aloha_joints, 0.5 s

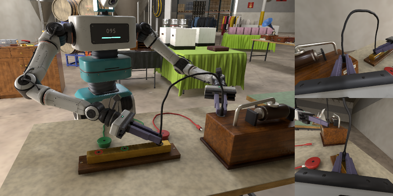R joints 44 34 -69 83 -132 7 6, 628 -28 872, 67 67 -31, 71 -71 0, 14. L joints 35 38 -29 66 -60 41 -78, 685 230 948, 69 -69 -19, -71 -71 -1, 14. Torso joints 384. Base. Camera 1171 -403 1280, -80 48 -35, 51 86 1
[0.615, 0.663, -0.500, 1.156, -1.054, 0.708, -1.368, 0.11, 0.769, 0.592, -1.205, 1.451, -2.301, 0.122, 0.103, 0.11, 0.384, 0.000, 0.000, 0.000]

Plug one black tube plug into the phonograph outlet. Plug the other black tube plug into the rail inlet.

[0.620, 0.667, -0.517, 1.153, -1.070, 0.704, -1.347, 0.00, 0.775, 0.588, -1.222, 1.435, -2.288, 0.130, 0.095, 0.00, 0.383, 0.000, 0.000, 0.000]
